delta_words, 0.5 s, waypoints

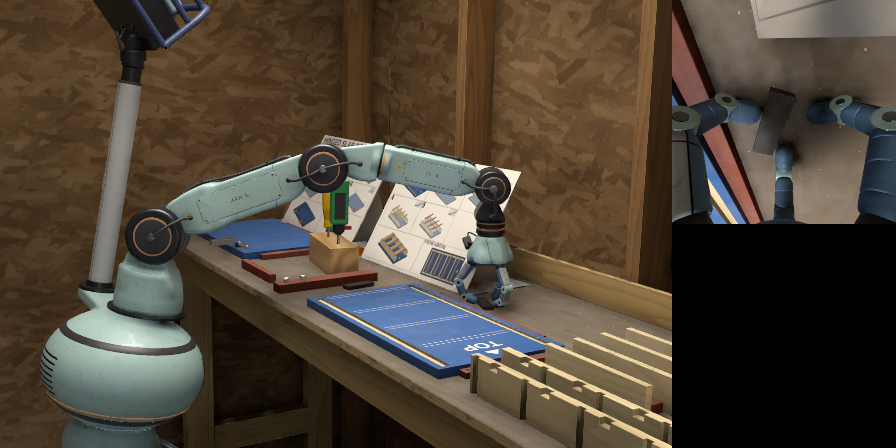R 325 545 1905, 1 100 0, 99 -1 -11, 47, tips 0 -32 133, 27 16 133, -27 16 133. Base. Camera 548, 0 19 98, 100 0 0

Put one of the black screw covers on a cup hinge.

R down 6 tipaway 0 close 22t500511500i490494500m510494500
